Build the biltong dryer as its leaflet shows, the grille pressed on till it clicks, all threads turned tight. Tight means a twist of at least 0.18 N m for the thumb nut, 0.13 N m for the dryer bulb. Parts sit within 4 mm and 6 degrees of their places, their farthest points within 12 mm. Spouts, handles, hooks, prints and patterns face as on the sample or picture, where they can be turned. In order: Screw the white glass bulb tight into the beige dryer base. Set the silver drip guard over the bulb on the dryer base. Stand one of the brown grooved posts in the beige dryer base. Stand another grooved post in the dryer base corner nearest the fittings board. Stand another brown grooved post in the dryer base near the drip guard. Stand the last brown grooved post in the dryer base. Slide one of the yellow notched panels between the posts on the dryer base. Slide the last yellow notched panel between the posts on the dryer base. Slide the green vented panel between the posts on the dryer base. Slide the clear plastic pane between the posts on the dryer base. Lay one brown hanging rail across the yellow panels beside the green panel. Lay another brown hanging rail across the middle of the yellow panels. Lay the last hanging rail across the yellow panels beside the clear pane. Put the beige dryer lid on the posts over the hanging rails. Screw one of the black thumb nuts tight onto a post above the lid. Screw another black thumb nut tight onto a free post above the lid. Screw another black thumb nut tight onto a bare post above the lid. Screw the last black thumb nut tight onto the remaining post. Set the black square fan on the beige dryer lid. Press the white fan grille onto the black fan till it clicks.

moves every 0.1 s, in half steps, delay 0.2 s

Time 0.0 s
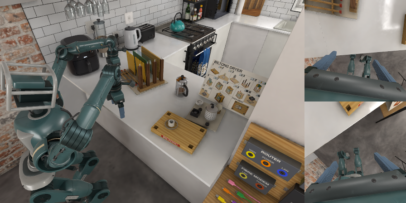C540 R461660414500600500547500412110e440624345 L444665507500600500547500412110e370627507

hold
R500498500 L500498500
R500490500e500490500 L500490500e500490500
R500480500e500478500 L500480500e500478500
R500470500e500468500 L500470500e500468500
R500462500e500462500 L500462500e500462500
R500452500e500456502 L500452500e500458498
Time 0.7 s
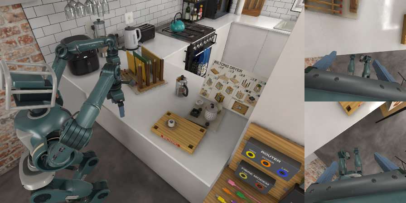C540 R461657414500600500547500412110e440620345 L444662507500600500547500412110e370623507

R500448500e500456502 L500448500e502456498
R500450500e500456502 L500450500e502456498
R500456500e500456500 L500456500e500456500
R500456500e500456500 L500456500e500456500
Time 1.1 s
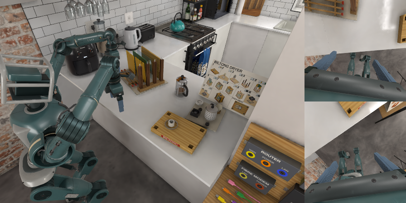C540 R461647414500600501547500412110e439611345 L444652507500600500547500412110e371614507

R500454500e500456500 L500454500e500456500
R500458500e500456500 L500458500e500456500
R500458500e500456500 L500458500e500456500
R500456500e500456500 L500456500e500456500
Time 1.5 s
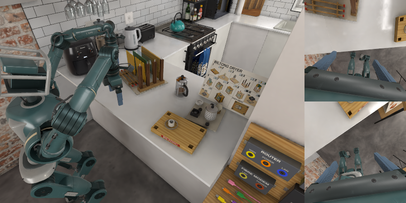C540 R461637414500600500547500412110e439602346 L444642507500600500547500412110e371605507

R500458500e500458500 L500458500e500458500
R500460500e500458500 L500460500e500458500
R500460500e500458500 L500460500e500458500
R500456500e500458500 L500456500e500458500
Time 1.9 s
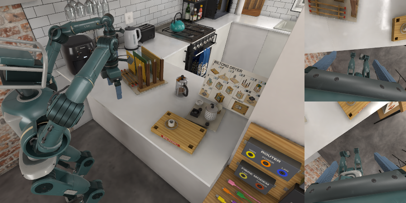C540 R461629414500600500547500412110e439595346 L444635507500600500547500412110e371598507

R500458500e500458500 L500458500e500458500
R500460500e500458500 L500460500e500458500
R500460500e500458500 L500460500e500458500
R500458500e500458500 L500458500e500458500
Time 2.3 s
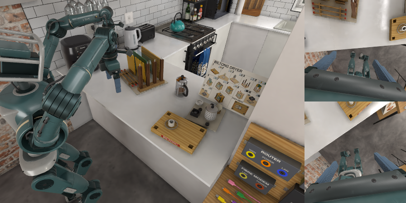C540 R461620414500600500547500412110e439584346 L444625507500600500547500412110e371587507

R500456500e500458500 L500456500e500458500
R500458500e500458500 L500458500e500458500
R500460500e500458500 L500460500e500458500
R500460500e500458500 L500460500e500458500
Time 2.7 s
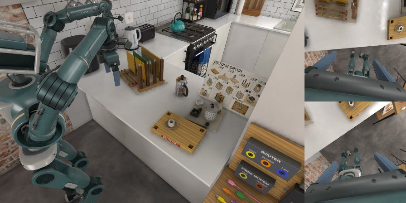C540 R461611414500600500547500412110e439575346 L444616507500600500547500412110e371578507

R500462500e502460498 L500462500e500460502
R500472500e503462496 L500470500e497460506
R500482500e503474496 L500482500e497472504
Re500488498
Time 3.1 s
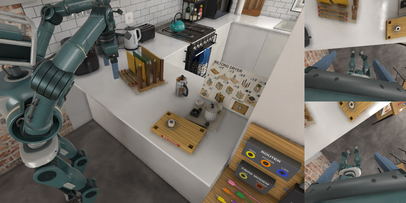C540 R461603414500600500547500412110e439568345 L444608507500600500547500412110e371572507

hold
hold
hold
hold
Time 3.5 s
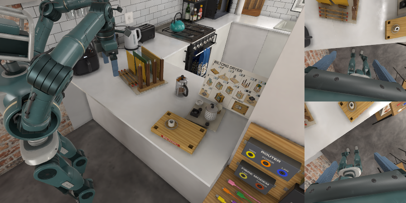C540 R461601414500600500547500412110e440565345 L444606507500600500547500412110e370568507

L461500489e465502526
L423500478
L401498476
L403498474
L417500475e430510530
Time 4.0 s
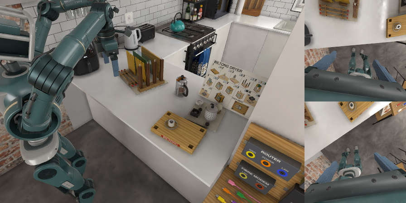C540 R461601415500600500547500412110e440565345 L434606504500600501547500412110e358568513

L433500480e446516527
L459500491
L484500497
hold
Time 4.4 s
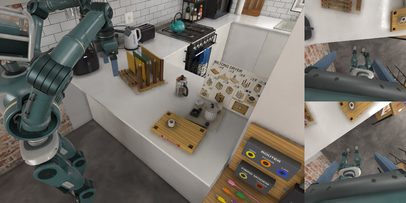C540 R461601414500600500547500412110e440565345 L418606499500600501547500412110e346570518

hold
hold
hold
B502498498
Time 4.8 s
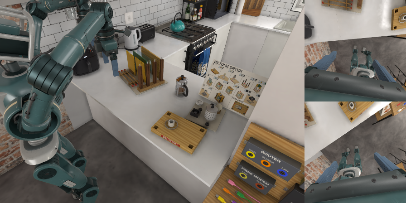C540 R461601414500600500547500412110e440565345 L417606499500600500547500412110e346570518

B509493490
B518485480
B527476470
B533470462
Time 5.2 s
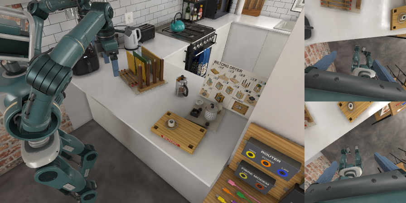C540 R465601411500600500545500410110e442565342 L423606497500600500545500411110e354570518

B537467457
B538466456
B537467459
B532471464
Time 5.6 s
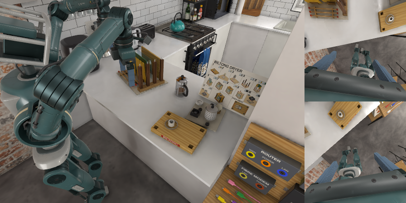C540 R485601393500600500534500406110e453565327 L453606483500600500534500406110e386570512

B526477471
B517485480
L493498503 B508493490
B507496492
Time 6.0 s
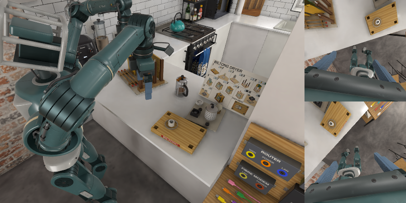C540 R498601377500600501525501403110e460565315 L475606470500600501525501403110e410570505

B517492483
B532484469
B544476458
B551472451
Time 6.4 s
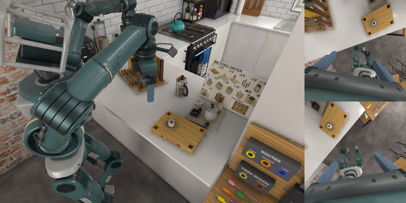C540 R502600372501600500520500402110e464565310 L484606465501600500520500402110e423570503

B552471449
B549474452
B540478461
B529485472
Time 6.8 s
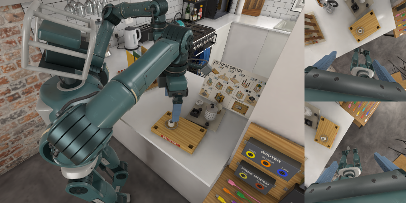C540 R523601349500600501506501400110e474565295 L518606444500600500506500400110e461570491

B514492486
B509497491
B516497486
B531494473
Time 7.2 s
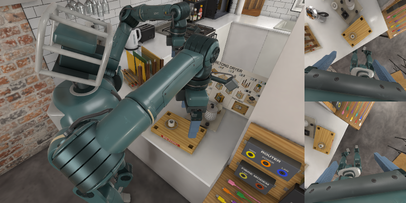C540 R529601339500600501500501400110e478565288 L530606435500600501501501400110e476570485

B546490460
B555487452
B559486450
B556486452
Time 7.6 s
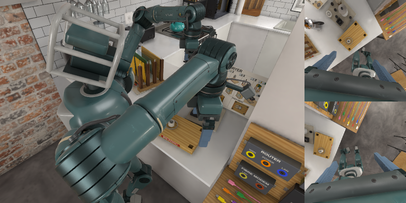C540 R541601326500600500490500401110e484565280 L552606421500600500490500400110e503570476

B548489458
B536492468
B520495482
hold
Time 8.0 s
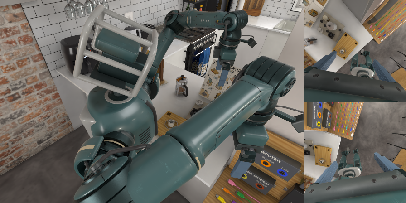C540 R554601308500600501478501403110e492565270 L577607401500600501478501402110e535570462

hold
hold
hold
hold
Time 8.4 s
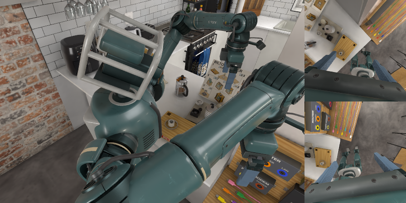C540 R554601307500600500477500403110e492565269 L577606399500600500477500403110e537570460

hold
hold
hold
hold
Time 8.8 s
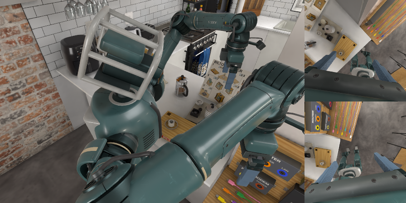C540 R554601307500600500477500403110e492565269 L577606399500600500477500403110e537570460

R490530490e499522471 L515536527500468500460
R479560480e493538450 L529570556500436500460e508542548
R476576475e485540449 L536588572500420500460e517564562
R478572478 L538588570500420500465e512562557
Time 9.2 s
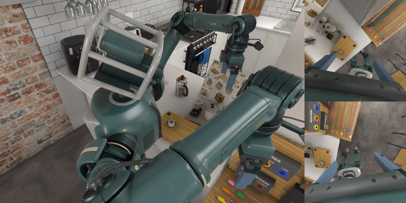C540 R552607305500600500477500403110e492569264 L580613405500600500499500400101e537574465

R479562480e489536461 L536588570500420500500e507562552
R483548483e498538465 L534586569500420500500e502560547
R490528490e502526478 L534586569500420500500e502564545
R496510497 L536586570500420500500e501564541
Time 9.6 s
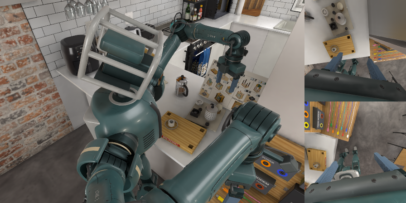C540 R548620300500600500477500403110e489577255 L588632420500600500554500416066e539587477

L536588570500420500500e500566536
L536586570500420500500e499564530
L537584568502420500500e497560526
L537584568502420500500e496554522
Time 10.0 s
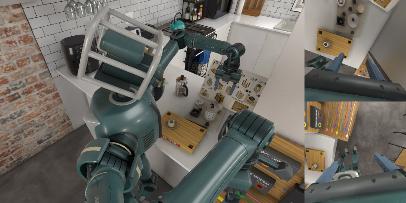C540 R547622300500600500477500403110e489578254 L595650434500600500592500460066e539601484

L536586570500420498500e495546517
L534586571500420498500e496540513
L534586569500420500500e501538508
L536586570502420500500e506534503
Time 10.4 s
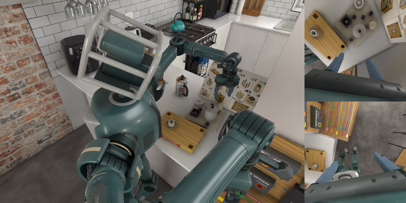C540 R547622300500600500477500403110e489578254 L603668449500600500599500517066e538611488

L536586570502420500500
L537584568500420498500
L537584568500422498500
L537582568500422498500
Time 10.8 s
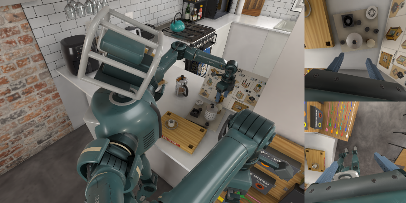C540 R547622300500600500477500403110e489578254 L610686463499600500573501569066e540617488

L534576561500430500500
L528564550500442500500
L517536529502464498500
L506510509
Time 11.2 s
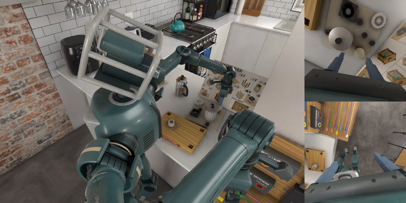C540 R547622300500600500477500403110e489578254 L617703476499600500530501595066e547622484

hold
hold
L502530498498500500500
L504562499
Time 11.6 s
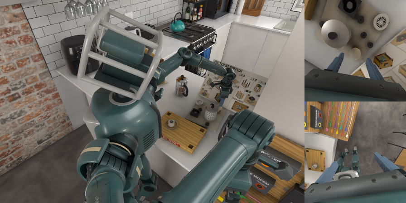C540 R547622300500600500477500403110e489578254 L617704478500600501524499597066e547623483

L502576500
L502566500
L500540500
hold
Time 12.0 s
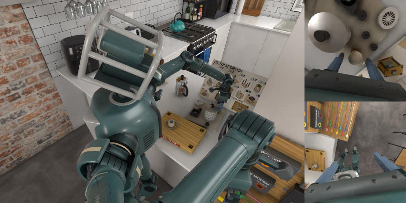C540 R548622300500600500477500403110e489578254 L618717478499600500524501597066e551628480

hold
L500500500500500500497
hold
L500500500500500500497
L500500500500500500497
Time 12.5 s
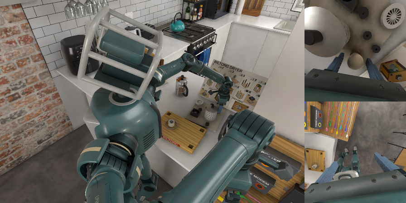C540 R547622300500600500477500403110e489578254 L618719478500600500524500597063e551629479

L500500500500500500497
L500500500500502500497
L500500500500500500497
L500500500500500500497
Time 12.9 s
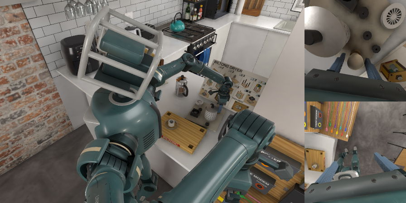C540 R547622300500600500477500403110e489578254 L618719477500600500524501597057e551629479

L500500500500500500497
L500500500500500500497
L500500500500500500497
L500500500500500500497
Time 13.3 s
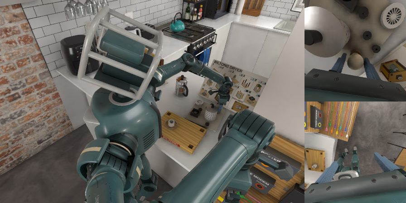C540 R547622300500600500477500403110e489578254 L618719477500600500524501597051e551629479

L500500500500500500497
L500500500500500500497
L500500500500500500497
L500500500500500500497
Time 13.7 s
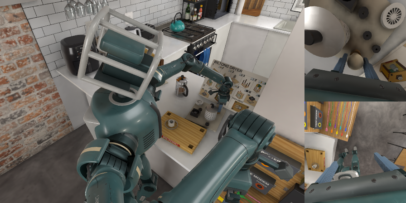C540 R547622300500600500477500403110e489578254 L618719477500600500524501597045e551629479

L500500500500500500497
L500500500500500500497
hold
L500500500500500500497
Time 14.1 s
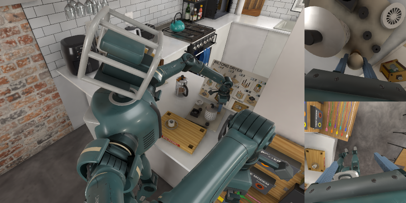C540 R547622300500600500477500403110e489578254 L618719477500600500524501597041e551629479

hold
L500500500500500500497
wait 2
L500470500
L498440498
L495414493
L490404486
L484402475
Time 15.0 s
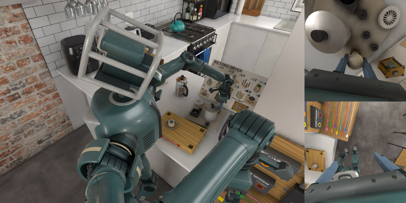C540 R547622300500600500477500403110e489578254 L618711477500600500524500597041e548625482

L477410461
L464432443
L454456427
L448482417
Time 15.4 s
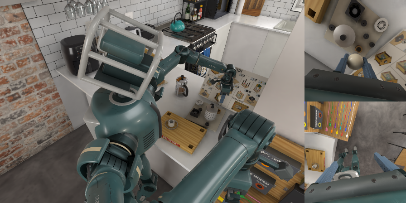C540 R547622300500600500477500403110e489578254 L614692471500600500524500597041e541619488

L447500413
L451514422e498498502
L460518438e502496498
L478512466
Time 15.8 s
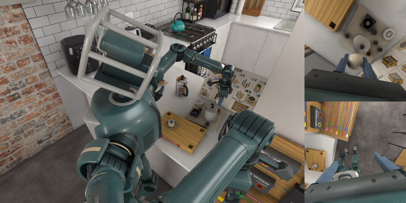C540 R547622300500600500477500403110e489578254 L603688454500600500524500597041e538619490

L492504486
hold
hold
B499500501
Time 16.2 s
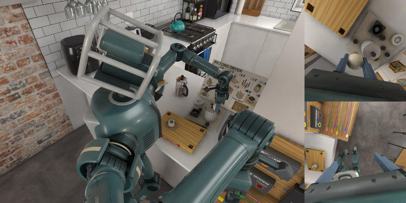C540 R547622300500600500477500403110e489578254 L599690447500600500524500597041e539619489

B494499511
B486497528
B477495546
B471493558
